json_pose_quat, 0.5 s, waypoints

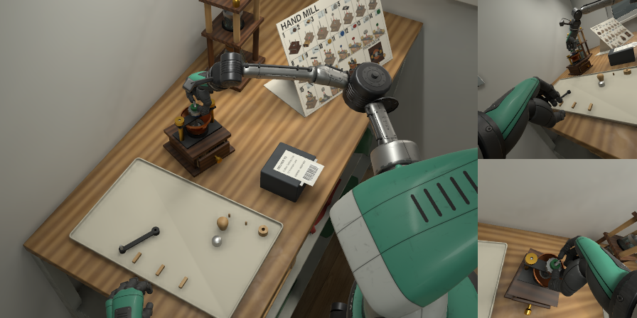R 616 -435 1021, 12 11 -99, 75 -67 2, 13, tips 17 27 106, 17 67 108, 6 44 72, -10 40 63, -21 38 57. L 564 85 968, 1 -55 -83, -41 76 -51, 16, tips 15 -32 124, 21 -62 125, 4 -62 125, -13 -63 122, -28 -65 109. Base. Camera 256 473 2004, 16 -61 -78, -97 -25 -1
{"right": {"position": [0.616, -0.435, 1.021], "rotation": [0.025, -0.909, -0.408, -0.077], "gripper": 0.013, "thumb": [0.017, 0.027, 0.106], "index": [0.017, 0.067, 0.108], "middle": [0.006, 0.044, 0.072], "ring": [-0.010, 0.040, 0.063], "little": [-0.021, 0.038, 0.057]}, "left": {"position": [0.564, 0.085, 0.968], "rotation": [0.057, 0.200, -0.936, 0.283], "gripper": 0.016, "thumb": [0.015, -0.032, 0.124], "index": [0.021, -0.062, 0.125], "middle": [0.004, -0.062, 0.125], "ring": [-0.013, -0.063, 0.122], "little": [-0.028, -0.065, 0.109]}, "base": [0.000, 0.000, 0.000]}

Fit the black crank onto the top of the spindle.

{"right": {"position": [0.619, -0.418, 1.061], "rotation": [0.031, -0.909, -0.407, -0.079], "gripper": 0.009, "thumb": [0.017, 0.031, 0.105], "index": [0.017, 0.064, 0.107], "middle": [0.006, 0.044, 0.073], "ring": [-0.010, 0.041, 0.064], "little": [-0.021, 0.039, 0.058]}, "left": {"position": [0.564, 0.084, 0.968], "thumb": [0.015, -0.031, 0.124], "middle": [0.004, -0.063, 0.125], "little": [-0.028, -0.064, 0.109]}}
